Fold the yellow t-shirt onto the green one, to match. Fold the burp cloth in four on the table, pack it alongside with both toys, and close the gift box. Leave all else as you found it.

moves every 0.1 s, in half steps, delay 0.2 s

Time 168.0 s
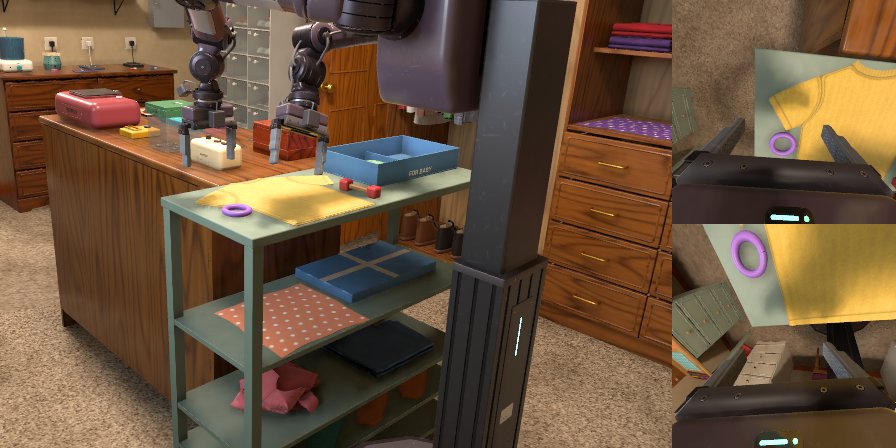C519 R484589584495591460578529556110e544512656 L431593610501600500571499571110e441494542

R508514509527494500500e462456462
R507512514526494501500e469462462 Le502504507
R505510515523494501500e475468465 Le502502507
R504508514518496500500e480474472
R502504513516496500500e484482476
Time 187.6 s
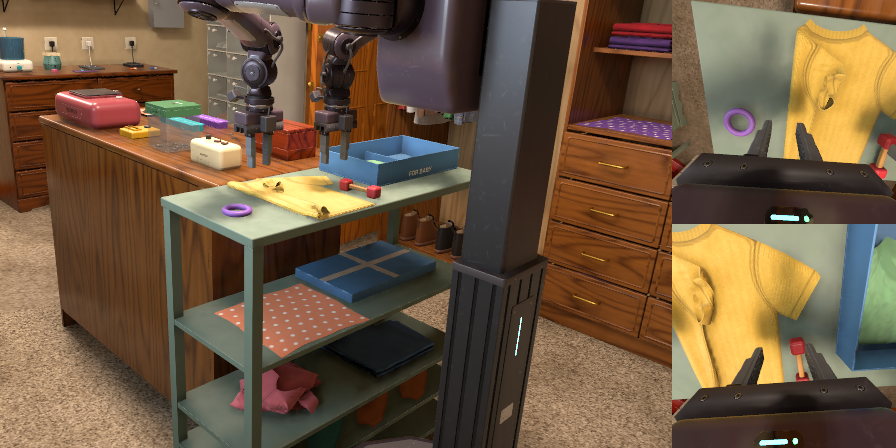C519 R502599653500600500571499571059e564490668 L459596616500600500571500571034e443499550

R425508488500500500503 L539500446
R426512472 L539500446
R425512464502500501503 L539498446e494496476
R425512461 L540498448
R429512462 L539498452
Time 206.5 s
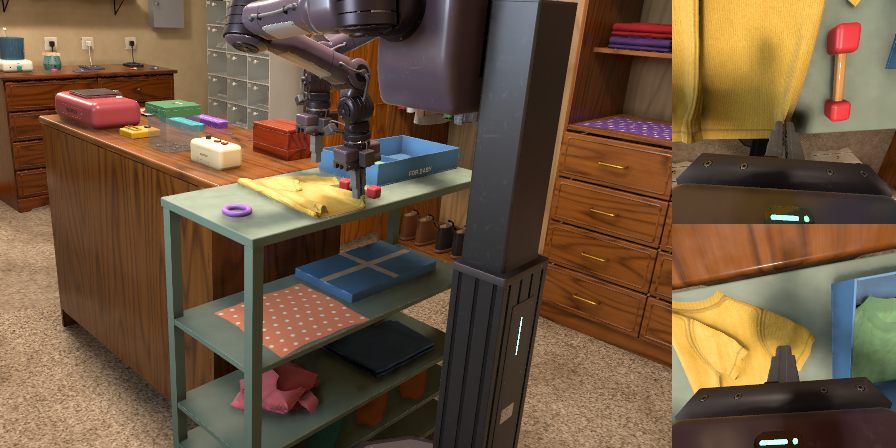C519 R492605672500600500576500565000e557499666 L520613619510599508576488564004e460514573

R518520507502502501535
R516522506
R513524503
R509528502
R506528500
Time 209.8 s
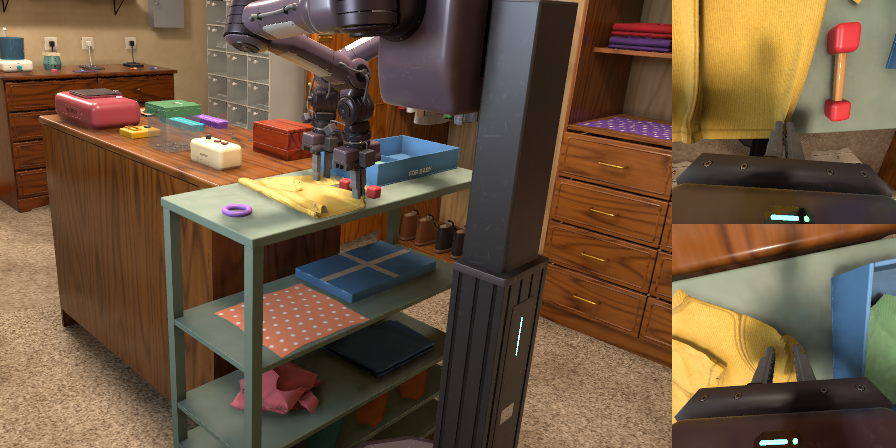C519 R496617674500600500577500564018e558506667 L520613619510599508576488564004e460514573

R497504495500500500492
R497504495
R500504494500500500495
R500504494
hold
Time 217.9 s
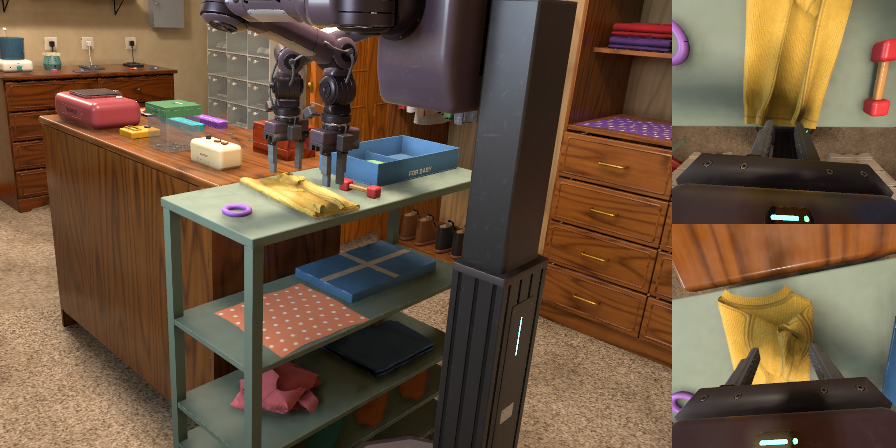C519 R473608656500600500577500564070e540505654 L504602605500600500577500564030e451504564

R517508486491500511500
R528514474482500521500
R524514481479500527500e575516554
R511512494479500527500e559518538 L506498500
R503512497486500517500
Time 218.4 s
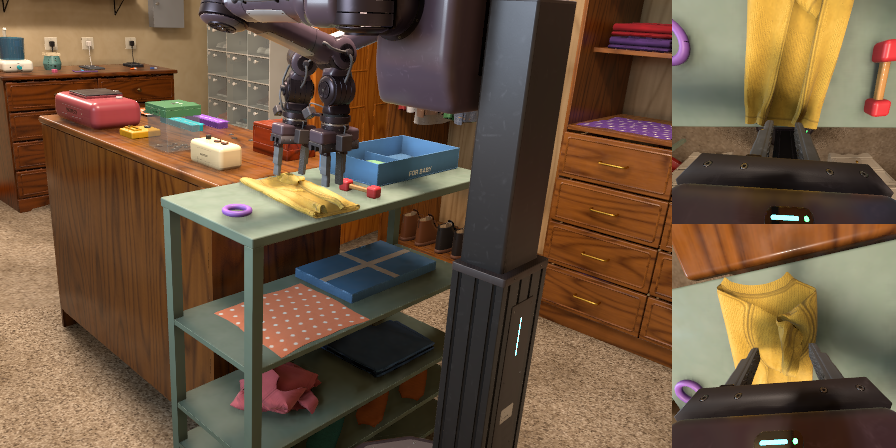C519 R476610652490599491576514564070e548506660 L503602605500600500577500564030e451504564

R497512495
R492508491
R494504489
R492500491
R489498488
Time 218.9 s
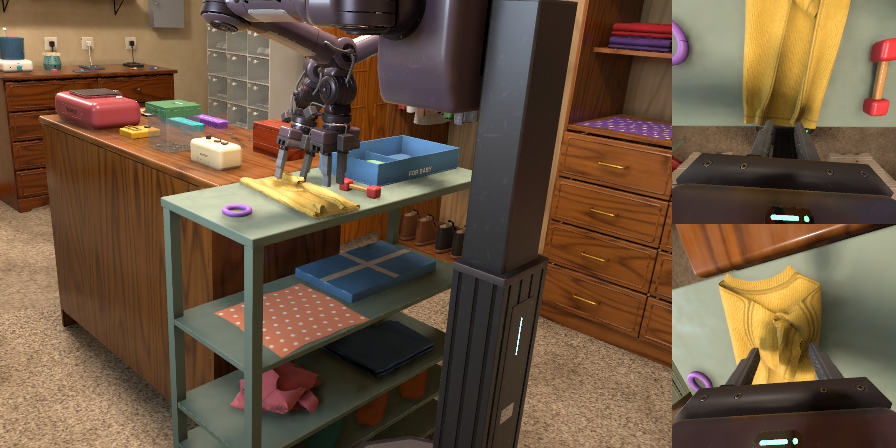C519 R476613651480596483574526562070e556509665 L504602605500600500577500564030e451504564

R486496485
R483496486
R481496486
R480494483
R482492484
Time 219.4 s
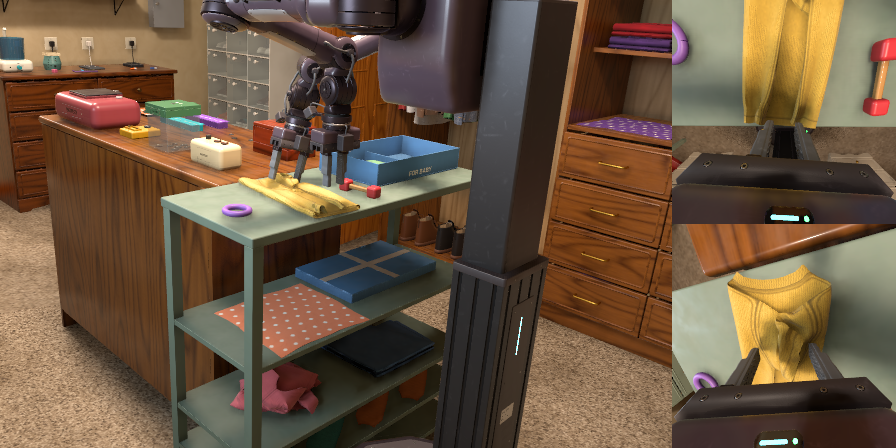C519 R472613648480596483574526562070e553510663 L504602605500600500577500564030e451504564

R482494484 L501498498
R480496483
R480496480
R479498482
R479500482
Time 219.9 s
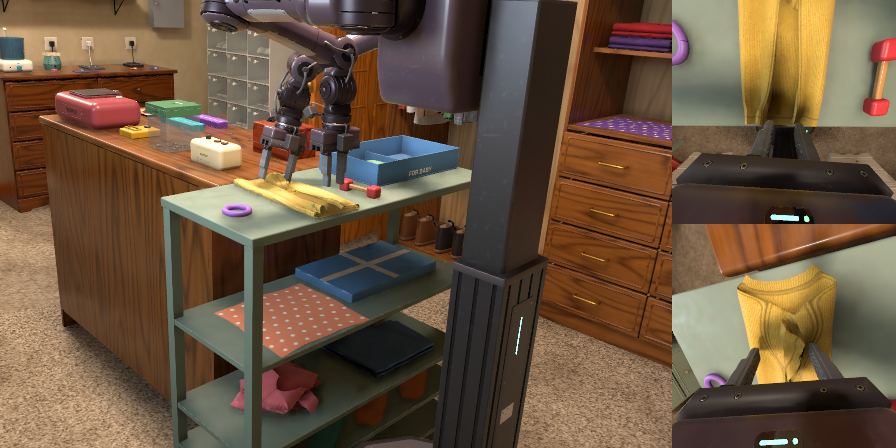C519 R466612644480596483574526562070e547510659 L504602605500600500577500564030e451504564

R480502483
R480502483
R482502484
R485500487
R494494492
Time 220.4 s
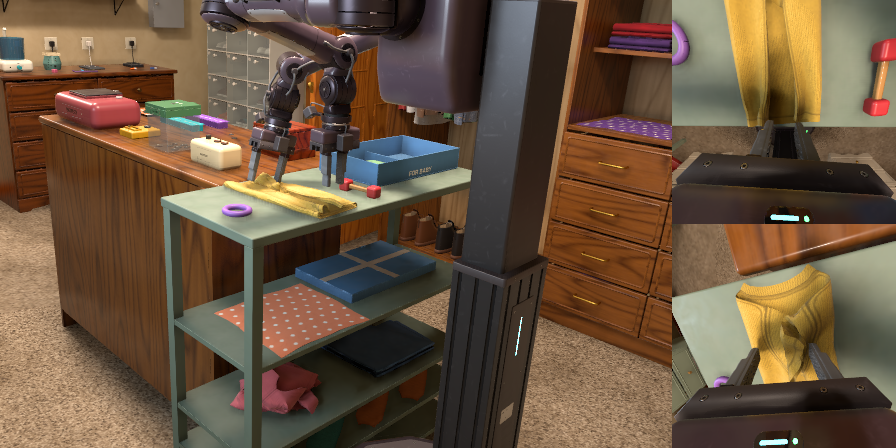C519 R459612640480597483574526562070e542512654 L504602605500600500577500564030e451504564

R498486496
R503474500
R507464501
R509454505
R509450505
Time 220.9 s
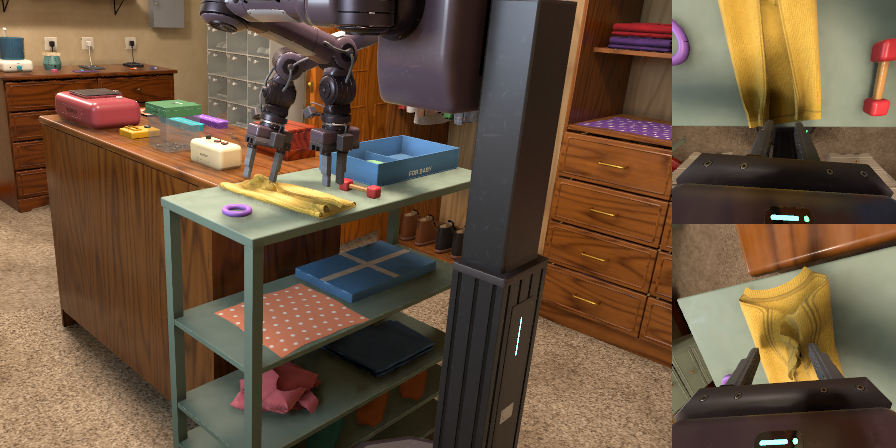C519 R458609639480596483574526562070e540511653 L504602605500600500577500564030e451504564

R507468501
R504490501
hold
hold
hold
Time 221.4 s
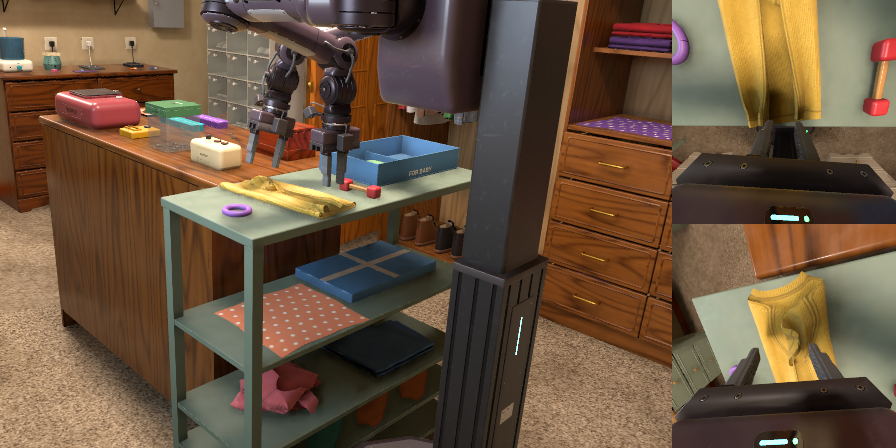C519 R459601640480596483574526562070e543506656 L504602605500600500577500564030e451504564

hold
R507502501501496498489
R510506506504492495468
R514510512508488494500
R517512514509484492460
R518514519509484492460
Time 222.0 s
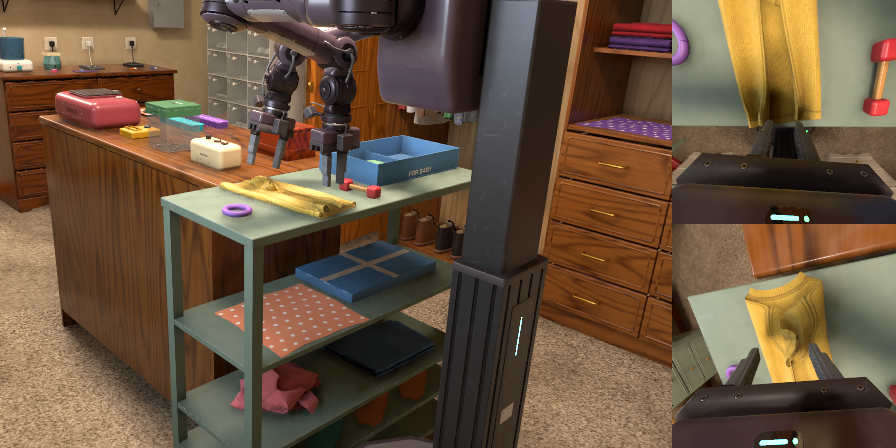C519 R460602641482597484572524564070e542506655 L504602605500600500577500564030e451504564

R517514517509484492460
R517516514508486491470
R515518510507488492500
R510522506
R506524502
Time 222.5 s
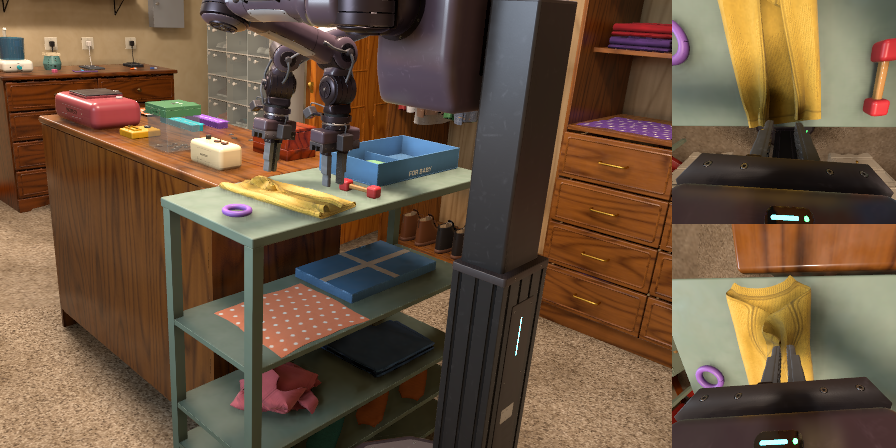C519 R464606645492599490564513576001e538505651 L504602605500600500577500564030e451504564

R504526498
R504526498500498500500
R504520498
R501512498
hold
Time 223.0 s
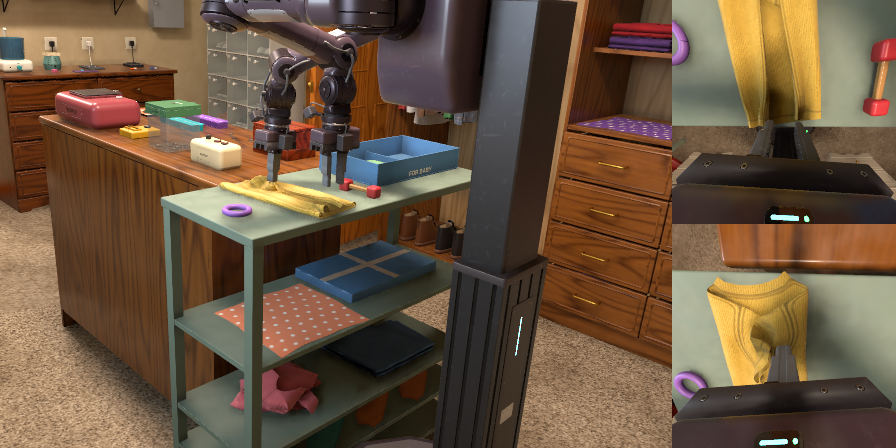C519 R465613646494599491561511578000e536509649 L504602605500600500577500564030e451504564

hold
hold
R504498498
R504500498
hold
R503502500
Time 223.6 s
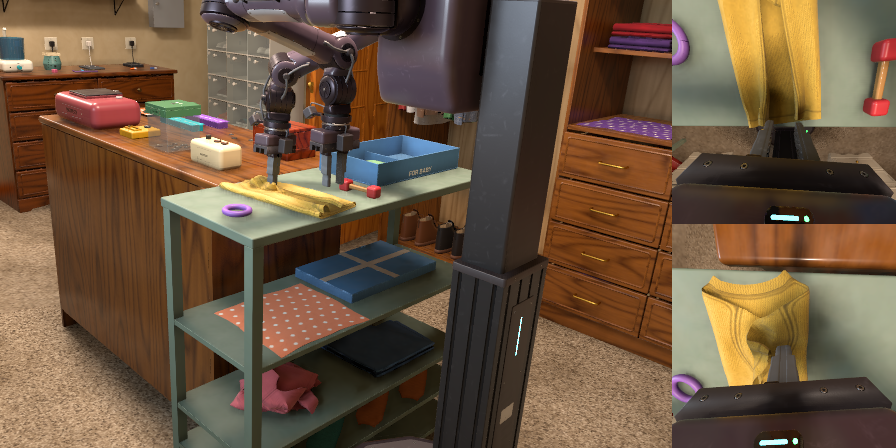C519 R465615646494599491561511579000e536510648 L504602605500600500577500564030e451504564

R501502498
R503502497
hold
R504502498
hold
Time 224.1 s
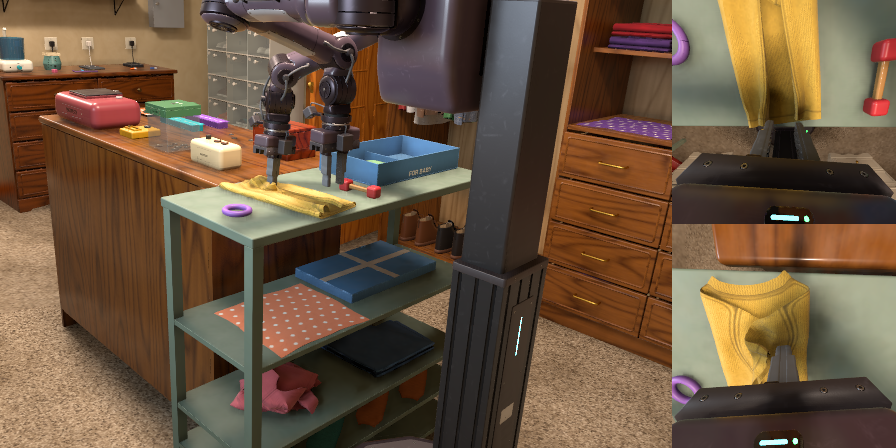C519 R464616646494599491561511579000e536511648 L504602605500600500577500564030e451504564

hold
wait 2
R501500496502502501510
R498498493503502500516
R498498490
R496498489500500500520
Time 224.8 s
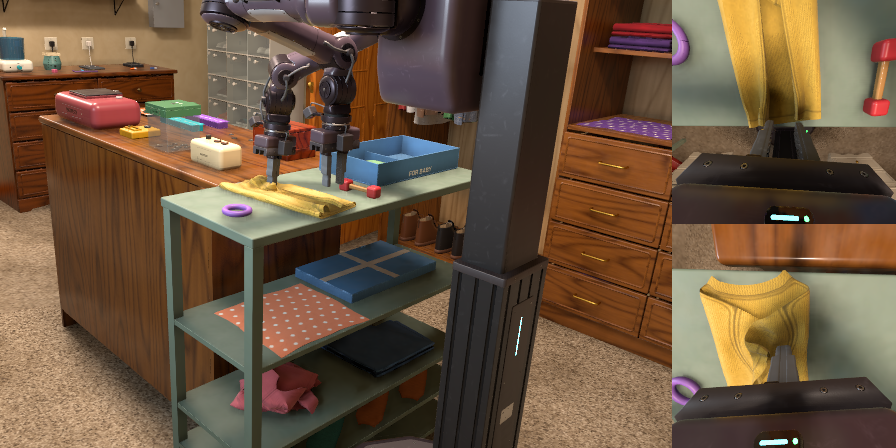C519 R464616646493599492561511578000e536511648 L504602605500600500577500564030e451504564

R497500492
R497500492500500500510
R498498490
R498498490500500500509
R495498490
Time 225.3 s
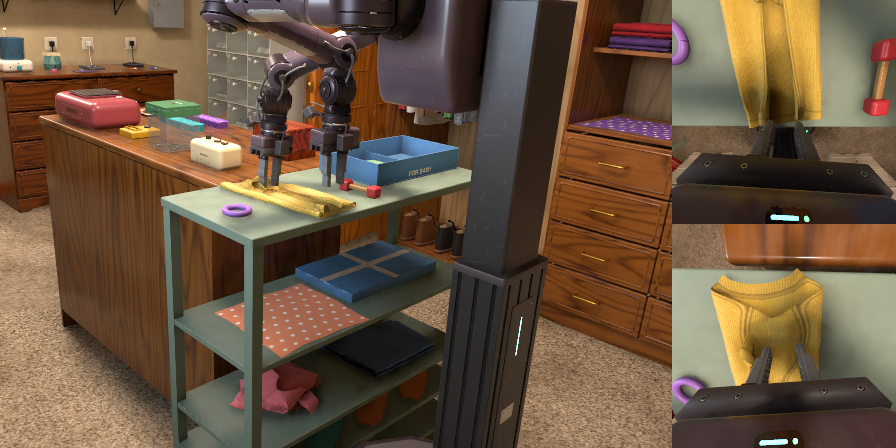C519 R463616644494600492562510578034e534511646 L504602605500600500577500564030e451504564

R497500492502500501509
R498500490
R498498490499500502509
R496498489
R497500492500500500509
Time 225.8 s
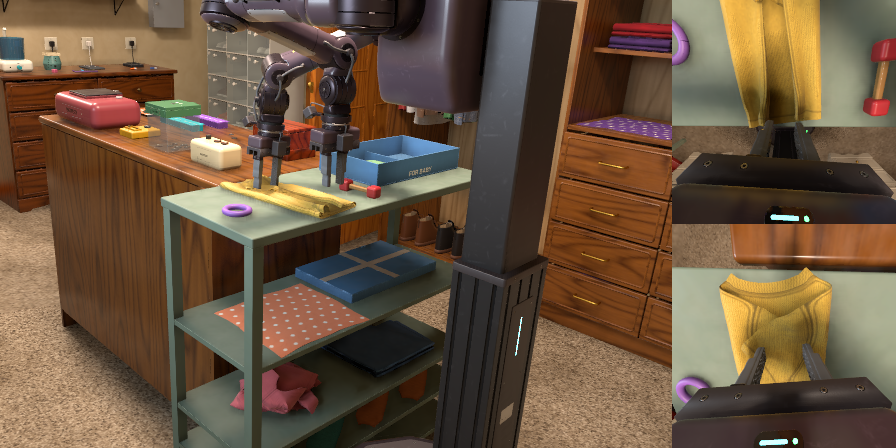C519 R461616642494600493561510578059e533511644 L504602605500600500577500564030e451504564

R496498489
R498498490500500500509
R497498492
R497500492499502502507
R498498490
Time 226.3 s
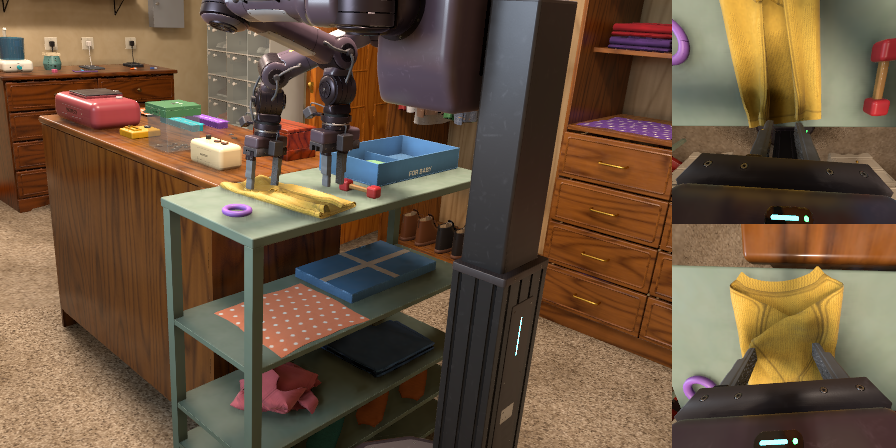C519 R459615639494600493561510578079e531512642 L504602605500600500577500564030e451504564

R501498493500500500500
R500500494
hold
hold
R504498498
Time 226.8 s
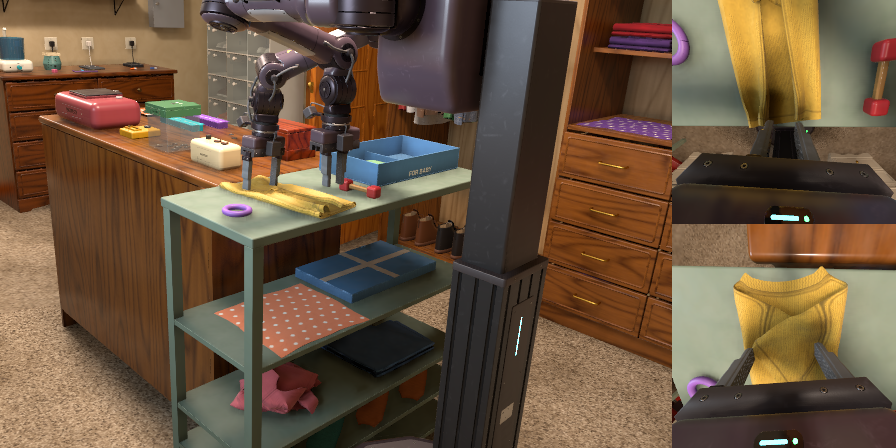C519 R458615638494600493562510578086e530512640 L504602605500600500577500564030e451504564

hold
hold
R506500500
R508500499500502500500
R510500498
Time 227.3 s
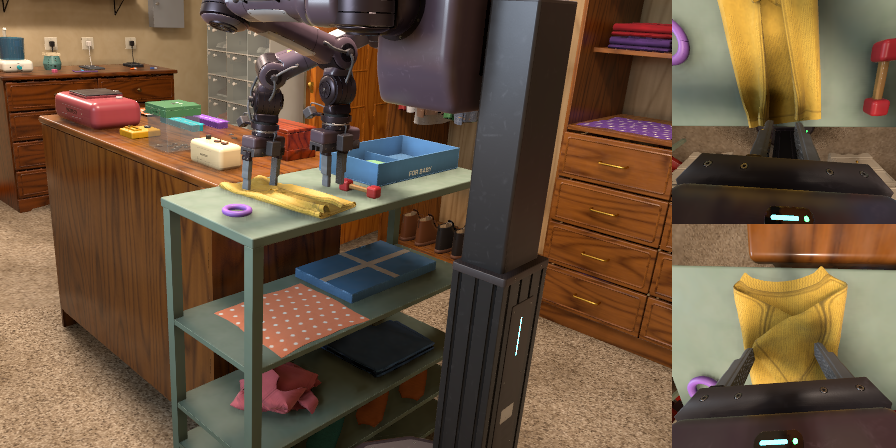C519 R458615638494600492562510578086e530512640 L504602605500600500577500564030e451504564

R513500498501502498500
R514500499503504497500
R514502499
R514502499503504500500
R514500499503504500500
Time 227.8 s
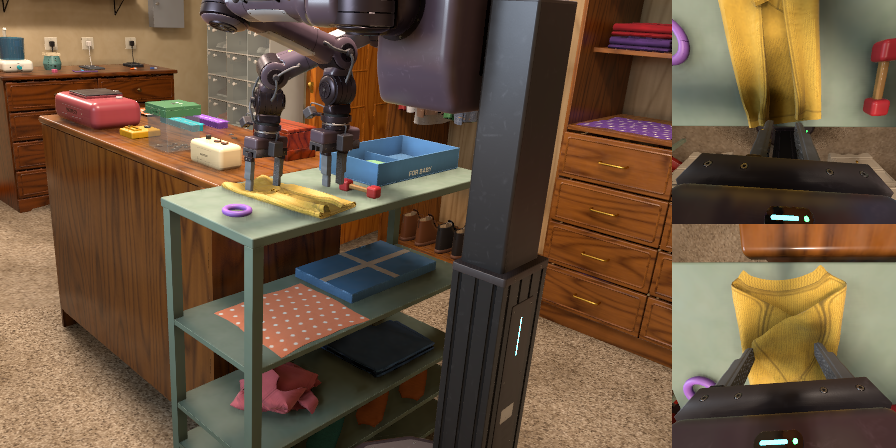C519 R460615638495600494564508577086e531512641 L504602605500600500577500564030e451504564

R515500498503504497500
R517502499503504497500
R517502499503504497500
R517500499503504497500
R515500498501504498500
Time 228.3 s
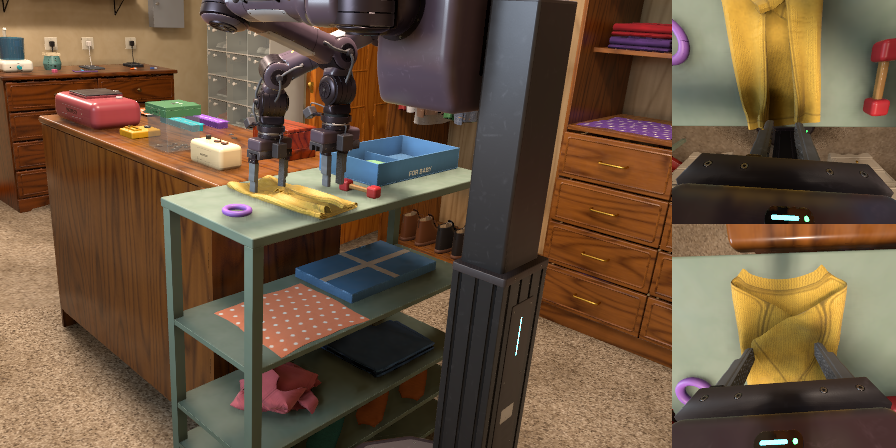C519 R463616638497600497566504575086e532511643 L504602605500600500577500564030e451504564

R514500499501504498500
R514500499501504498500
R514500499500504500500
R514500499500504500500
R511500499
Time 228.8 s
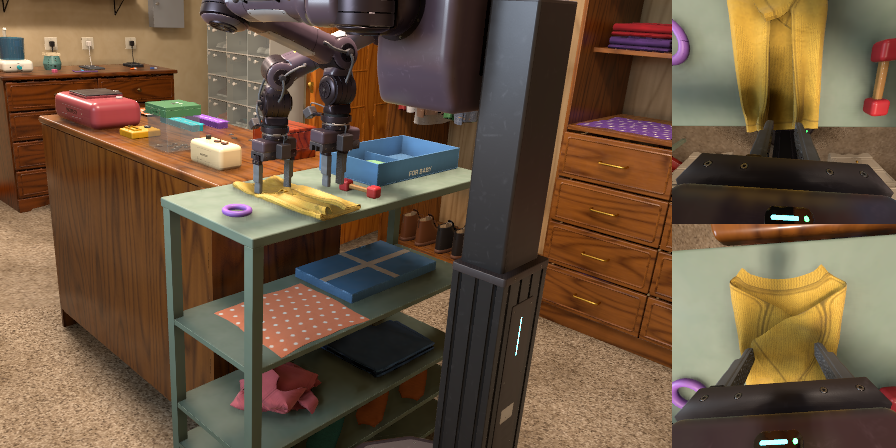C519 R467616638499600499569502572086e533511644 L504602605500600500577500564030e451504564

R510500498500502500500
R508500499
hold
R504498498
hold
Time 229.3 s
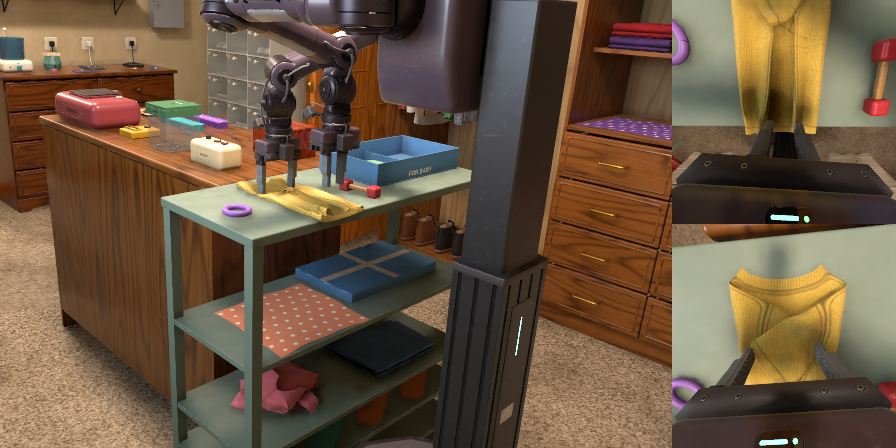C519 R468616638499600499571501571086e534511646 L504602605500600500577500564030e451504564

hold
R505500497
R508500494
R509500492
R509500492
R511500491
R509498492
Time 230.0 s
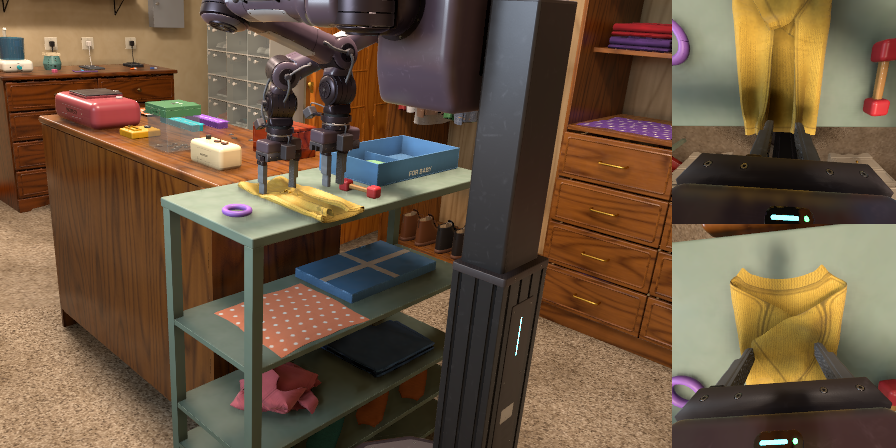C519 R469616637499600499571501571086e535511647 L504602605500600500577500564030e451504564

R507500495
R505500497
hold
hold
hold
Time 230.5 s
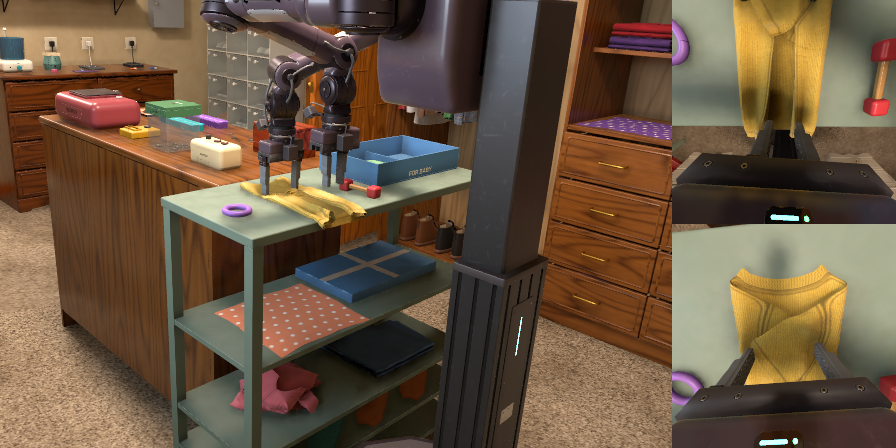C519 R471616635499600499571501571086e536511648 L504602605500600500577500564030e451504564

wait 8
R504482498 L498498493502494501503
R508466497500502500500 L494498489504486501507
R515456498500506500500 L490496484506480502500e483498477
R525456495500510500500 L487494478506476502512e486494477
R537464497500518500500 L484494478509472502500
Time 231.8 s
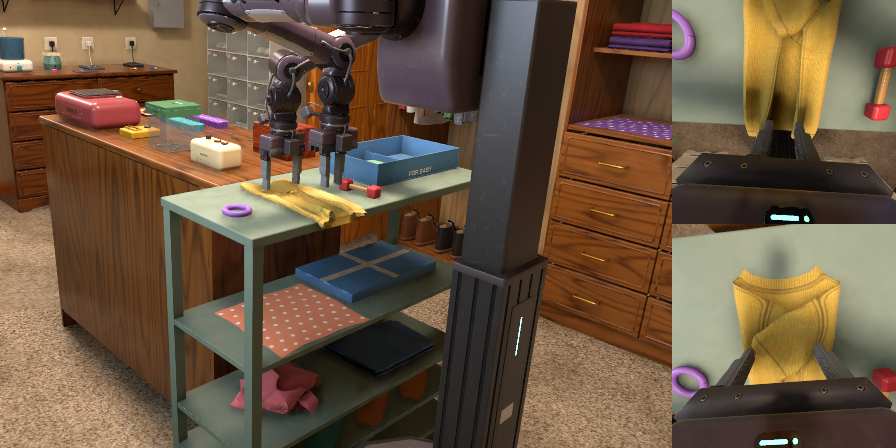C519 R472611635499600499572501570086e537508650 L502602604499600502572499569030e450504562

R546476495500526500500 L484496478509472502505
R548482497500530500500 L484496478506474502500
R551484497501530498503 L486496480506474502504
R551486497500530500500 L486496480507472504500
R552486495500530500500 L483496477507472504505
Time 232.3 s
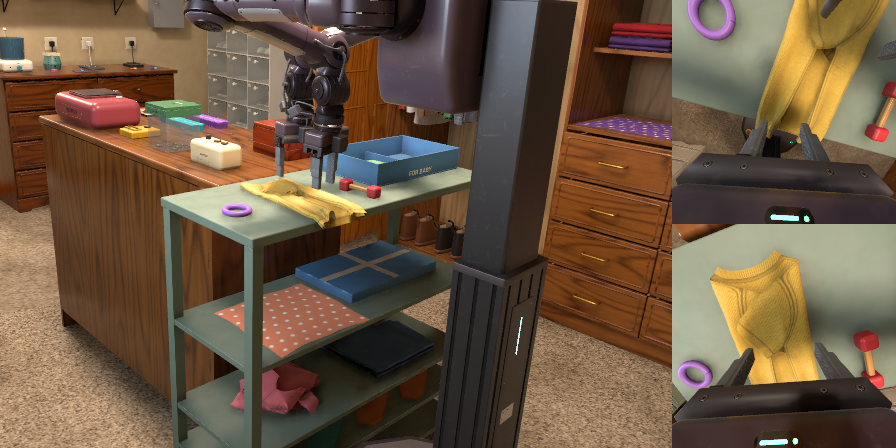C519 R483604634499600500585501553086e546504658 L497600598496600508552495585050e446503554

R552486495500530497500 L483494477509474502500
R549486495500530497500e530496518 L484494478507474501504
R549486495500530500500e530492518 L484496478506472502500
R549486495500530500500e532488518 L484496478507472504504
R552488495500530500500e529490515 L484494478507474504500
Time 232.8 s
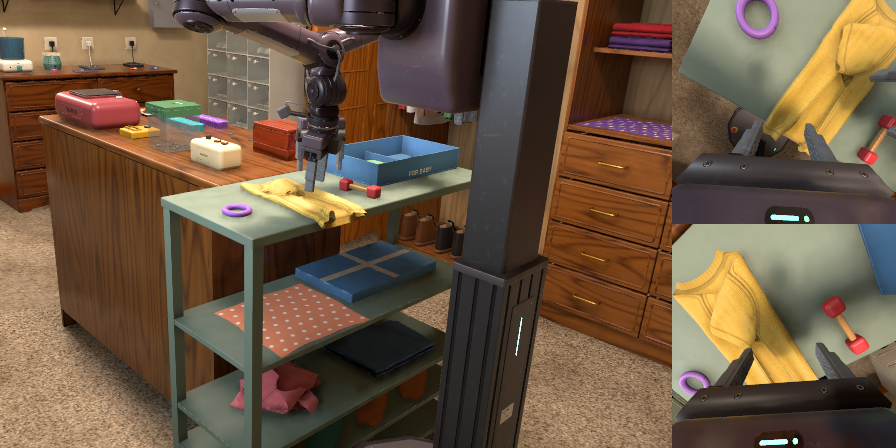C519 R496600633499600500597501526089e556504665 L493599593491599514528489595059e442504546

R548488494500530500500e528486514 L484494478507474504505
R542494489500528503500e525494511 L484496478507472504500
R534498482502526510500 L484496478507472501503
R527506478502524515500 L492500482510476501500
R521510476503522518500 L500504484513478501503
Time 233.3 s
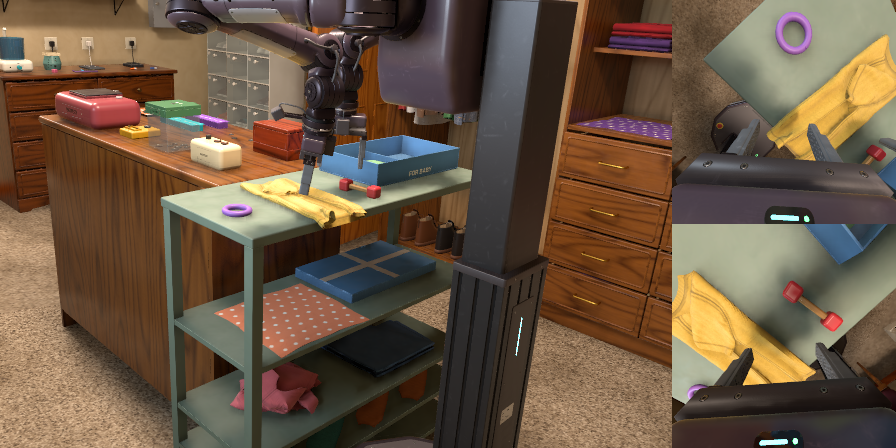C519 R508598631497600501600503498089e565501670 L488598587484597518503483598071e440504540

R521512473504522520500 L509510489516478500500
R519510472504522520500 L515512495518480500503
R519510472503522521500 L520514496521482500500
R518510473503522521500 L520516496521482500500e499526492
R520512475504522520500 L520516496521480500500e501526493
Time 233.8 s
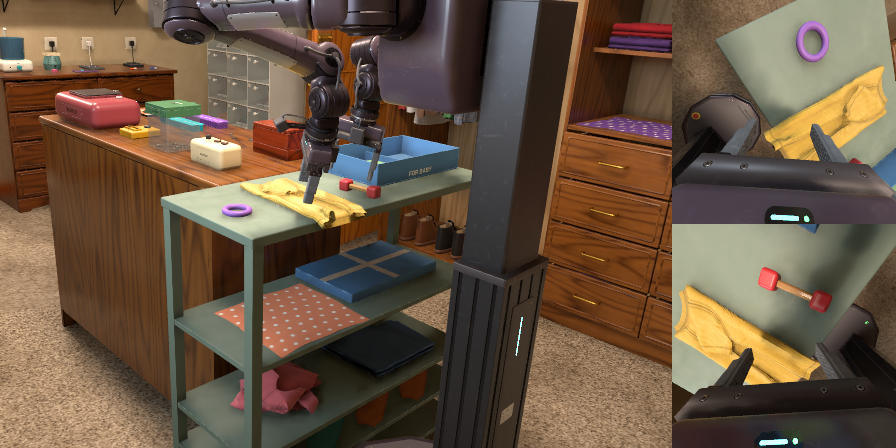C519 R514600625480598507595521476089e572506672 L489601584480594528482468593077e440508536

R520512475504522520500 L518514497523480498505e503524487
R518510473504522520500 L520514496521482497500e503518487
R519510472504522520500 L520514496520482499503e502510504
R521508473503522521500 L520514496521482500500e505492531
R522510474503522521500 L520514496521482500500e510482562
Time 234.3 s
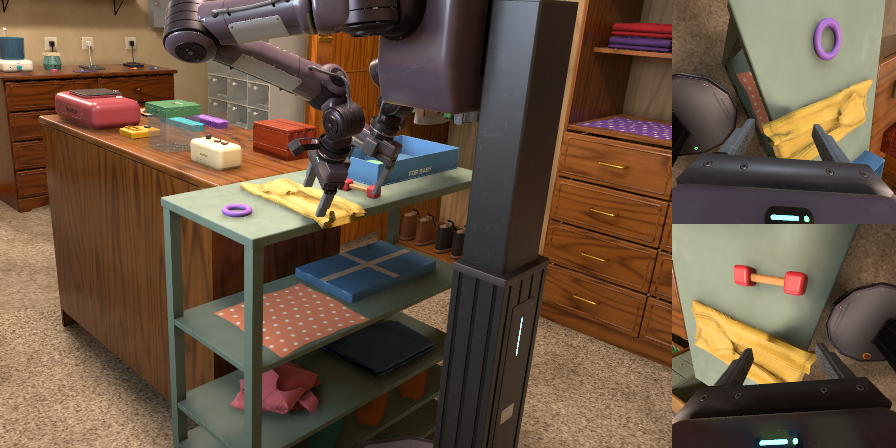C519 R519604617464592516582539458089e573513671 L493605583474587542465451580085e440516534

R521510476504522520500 L518512497520480499500e518488577
R518512476504520520500e512590468 L518514497521480497505e528498580
R510518477506518521500e518584470 L517518499523482498500e533512574
R501528480508514518500e488546474 L512522505518484500500e530528550
R488540484509508514500e434506472 L507530514511490499500e527524536
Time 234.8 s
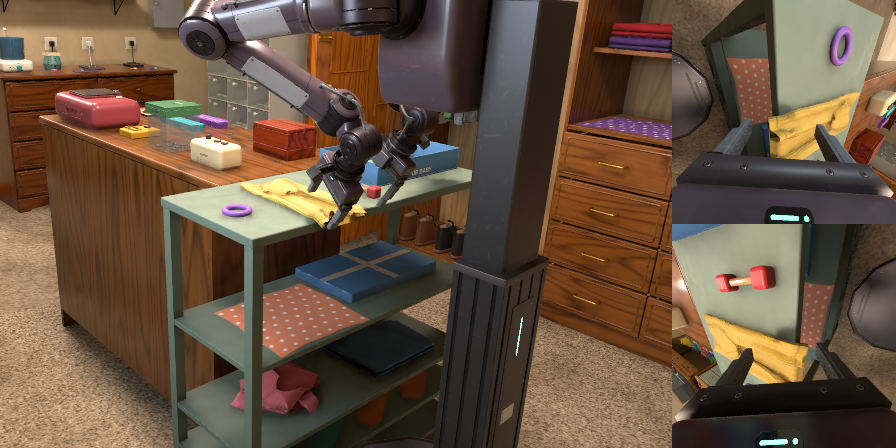C519 R524607611452583528563555445089e572529666 L498610582466577554452437561090e445515549

R476548487509502511500e405488465 L500538521
R476538495509500508500 L496532520
R484526497506500505500 L495522514
R495512496 L499510507
hold
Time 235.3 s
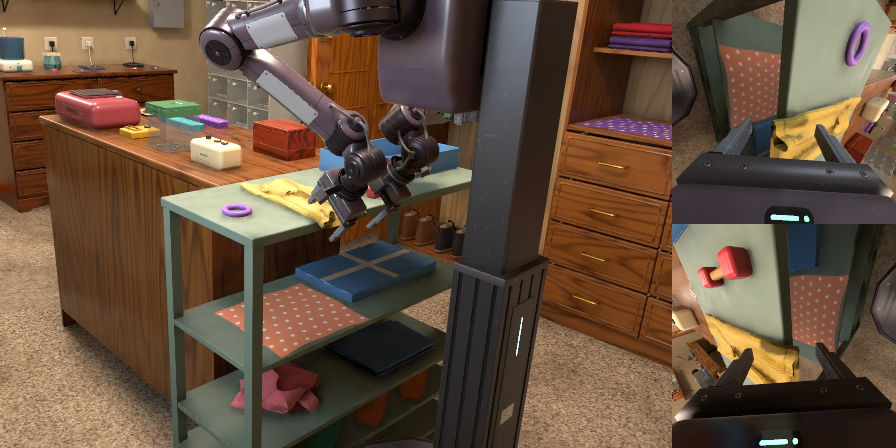C519 R519618608444574537553566447089e559535658 L498618587463574557448433553090e452520560

R504498498
hold
L501500498
hold
L501500498
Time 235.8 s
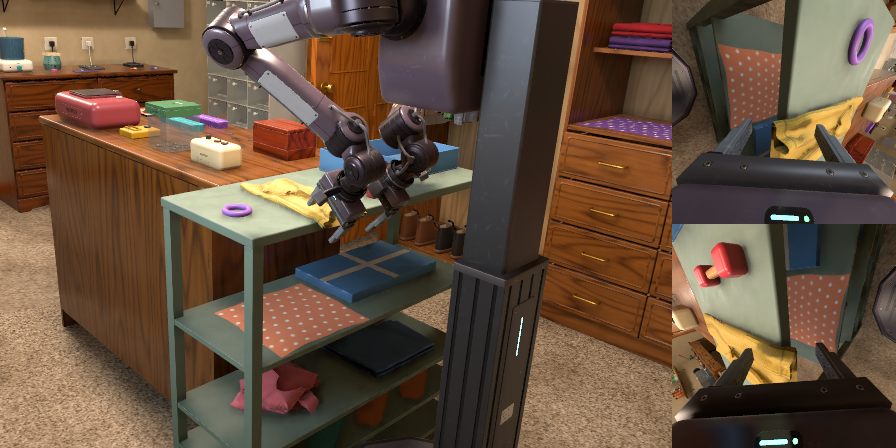C519 R519619608444574537552567447089e557535656 L498619588463574557448433553090e453520562

R500500497 L501500498
L501500498
R501498498
hold
hold
R491498511 L492498509
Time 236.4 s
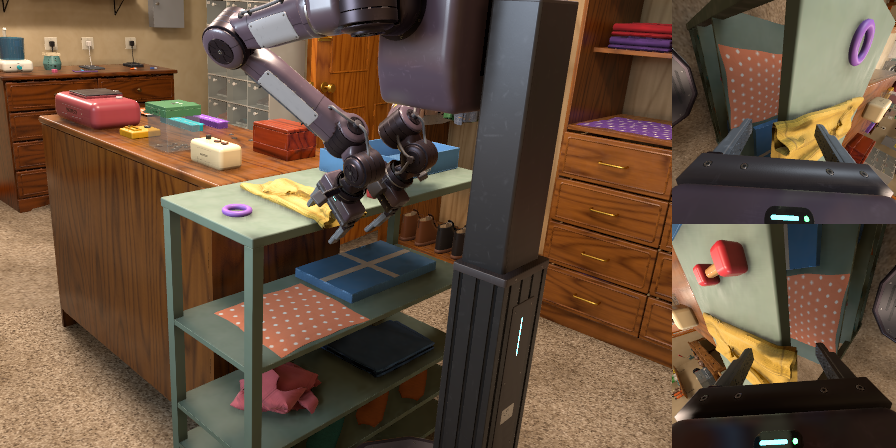C519 R519619608444574537553567447089e557535656 L498619587463574557448433553090e453520562

R480498520 L481498518
R477498520 L477498523
R481496518500500500496 L480496520500500500495e507476514
R489490512 L488490511e503482508
R499484502500500500485 L500484503500500500484e497490495
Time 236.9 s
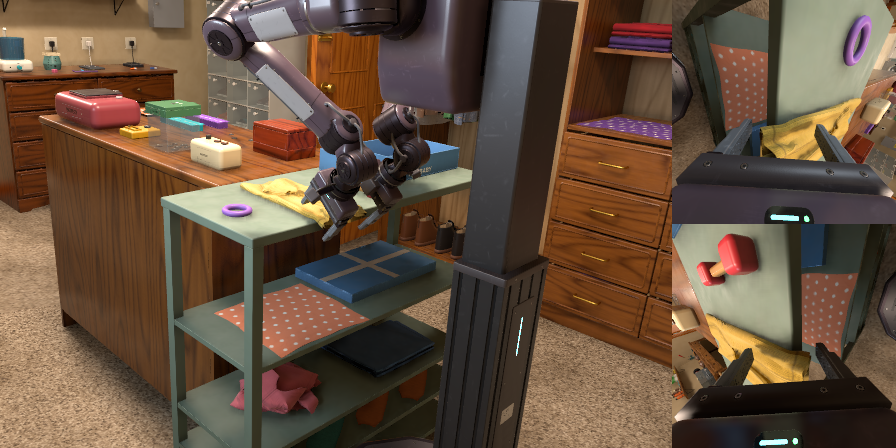C519 R514619612444574537552567447089e551529656 L494619592463574557448433553090e453516563

R504482495 L505484497
R507484492500500500471 L505486494500500500470
R507486492 L507486492
R502484494503500503483 L507486495502498501482
R507492492502500501500 L508494494
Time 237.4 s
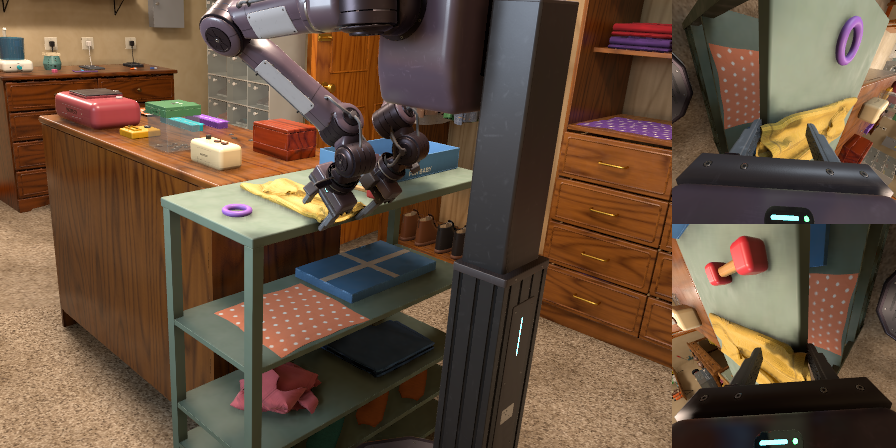C519 R515616612444574537553566447061e554528658 L494616591464574556448434553060e452514562

R504494495500500503483 L505496497502500501483
R507500492 L509502492
R507502492502500501485 L508504494502500501485
R512508489 L512508489
R512508489500500500492 L512508489500500500492
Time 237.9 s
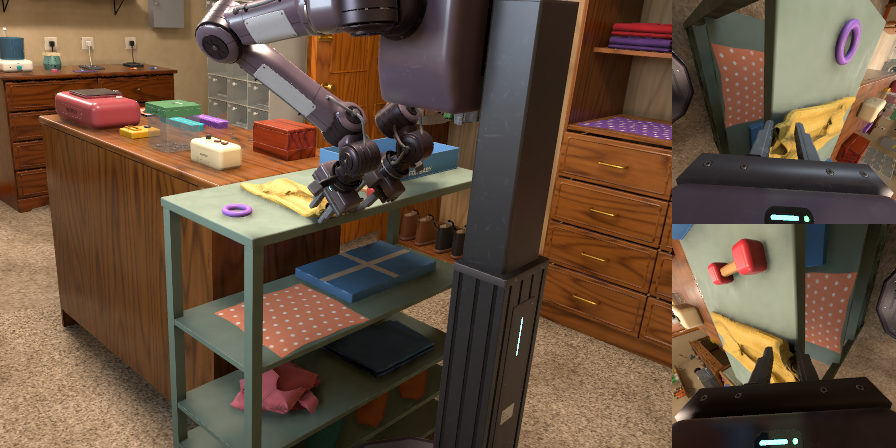C519 R516615610444574537552566447023e558532659 L496615590463574557447433553023e450517559

R509508489500500500492 L509508489500500500492
R508506491500500500495 L508506491500500500495
R505504494 L507504495
hold
hold
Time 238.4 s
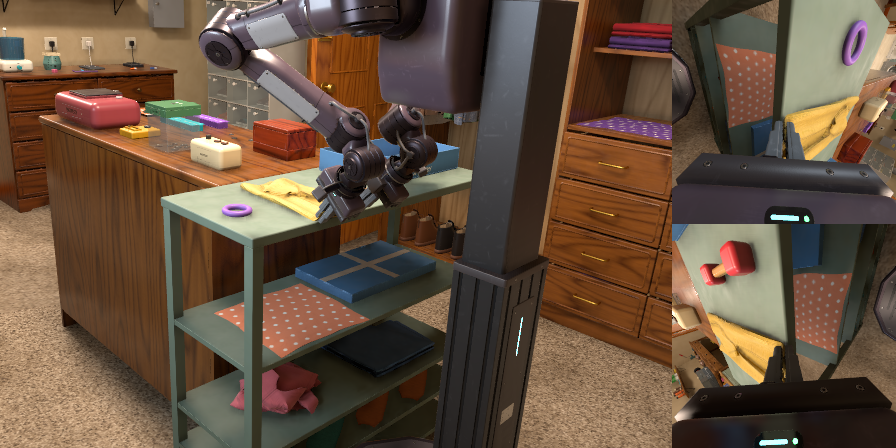C519 R518617608444574537552567447004e559535657 L498617588463573557448433552004e452520560

hold
hold
R502492501497500497500 L499494502497500497500
R498480506495500496500 L496484505494500495500
R493474508495500493500 L493476508492500493500
R493470508495500493500 L493470508494500495500
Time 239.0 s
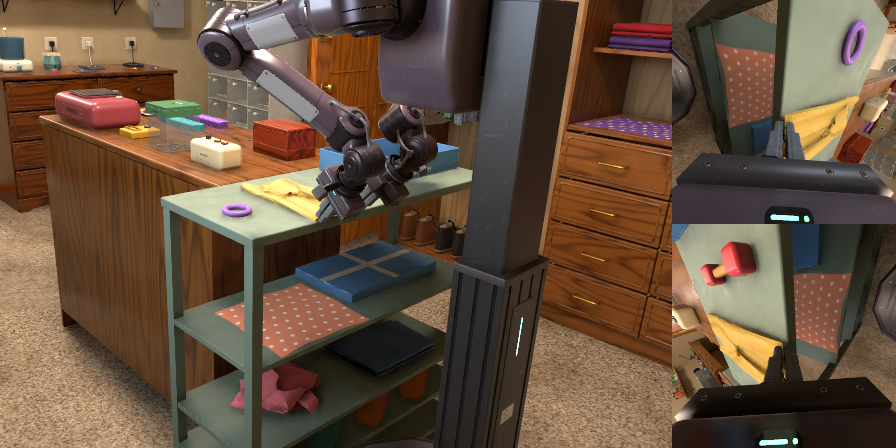C519 R518616608444575536553566446004e559535658 L497616588463574556447434553004e451520559

R493468508494500495500 L494466510495500493500
R491464508492500493500e556508517 L492464512495500493500
R488462511492500493500e570526508 L490462515492500493500e477504435
R488462514492500493500 L490464515492500493500e483516435
R487466512494500495500e540534487 L490468515494500495500e491514450
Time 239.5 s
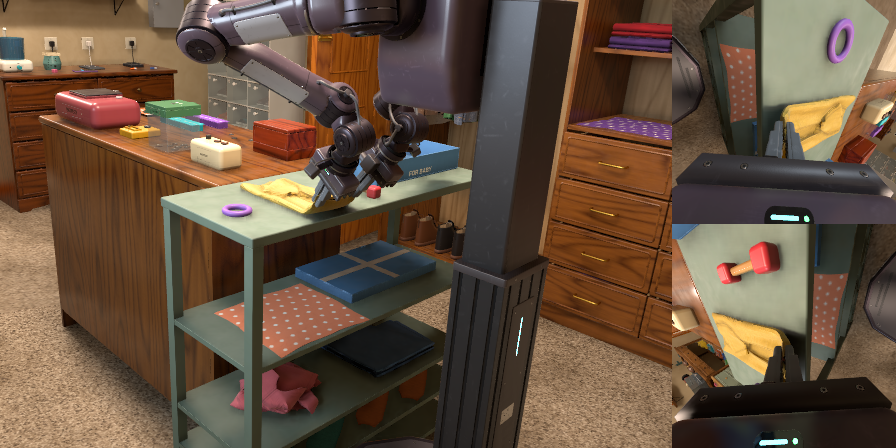C519 R515607612450580532557558442004e571536662 L495607591469580551443441557004e444517546

R486472509495500496500e507512495 L488474514494500495500e495506472
R488476511495500496500e449442522 L488474514494500495500e496498486
R484470521494500492500e439404534 L486472517494498495500
R482468527494502489500e467416532 L479468521492498491500
R478466526491502489500e489432525 L476466527491500489500
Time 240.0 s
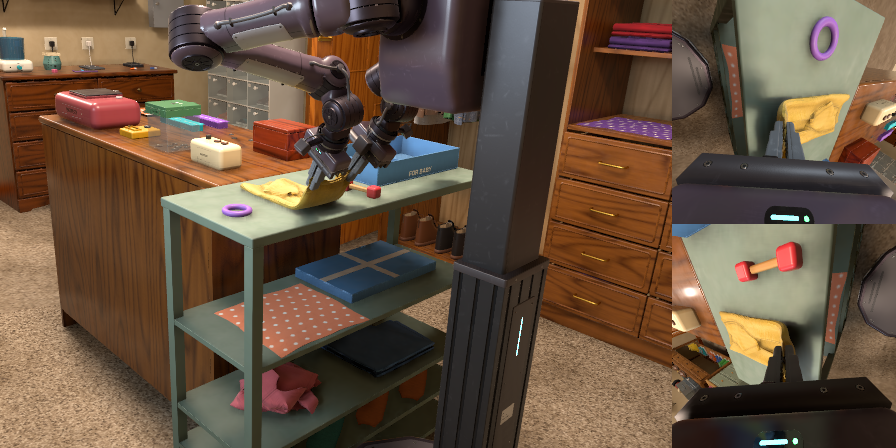C519 R511599615453584527560552440004e575536663 L491599595473585546440448561004e441519534

R476466527489500491500e504434522 L477464530491500492500
R475468529489500491500e506432521 L475468529489500491500
R472470532489500491500e504432514 L472470532491500489500
R468474533491500489500e499434513 L470476535491500489500
R467480535489500488500e499448504 L467480535489500491500
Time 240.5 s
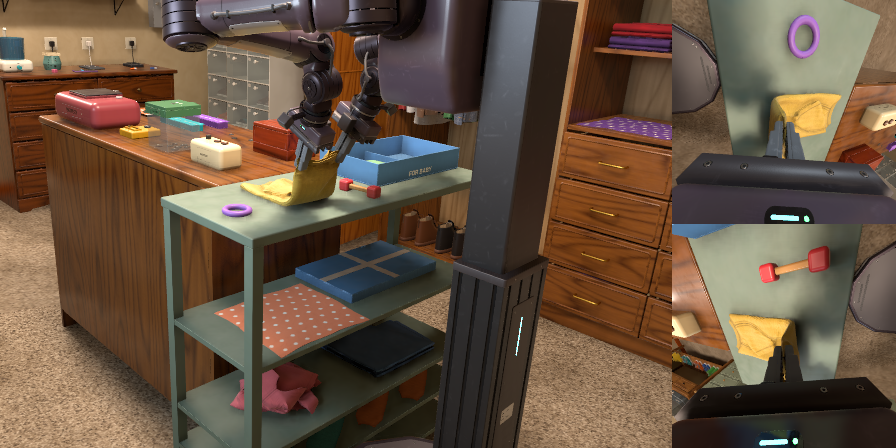C519 R504590624462590519564541435004e571515670 L484591603481591538436460565004e439512533

R467484535488500489500e505466504 L466484536489500491500
R466488536489500491500 L467488538491500489500
R467494538489500491500 L468494536491500489500
R467498535489500491500 L466498536491500489500
R467502535489500491500 L466502536491500489500
